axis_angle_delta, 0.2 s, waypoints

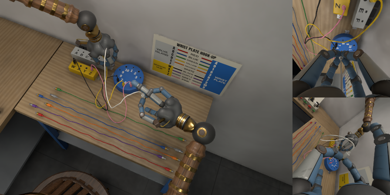R 602 -127 332, 1 98 -20, 99 1 13, 6, tips 0 -6 161, 116 0 177, 0 20 161, -116 0 177. L 731 163 185, 13 -23 -96, 37 91 -17, 7, tips 0 13 179, 13 0 179, -1 -14 179, -14 0 178. Base. Camera 214 -379 1243, 39 23 -89, 59 -81 5

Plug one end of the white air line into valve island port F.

right position: -0.3 1.5 -4.6; rotation: -0.76 0.48 -0.44 0.6; gripper: 0.0; thumb: 0.0 0.7 -0.6; index: 0.0 0.0 0.0; middle: 0.1 -1.2 -0.8; ring: 0.0 0.0 0.0
left position: 2.1 4.4 -0.9; rotation: 0.71 0.23 0.67 3.0; gripper: 0.0; thumb: 0.0 -1.6 -0.9; index: -2.3 -0.1 -1.4; middle: 0.1 2.3 -1.4; ring: 1.9 0.0 -1.2
base: 0.0 0.0 0.0
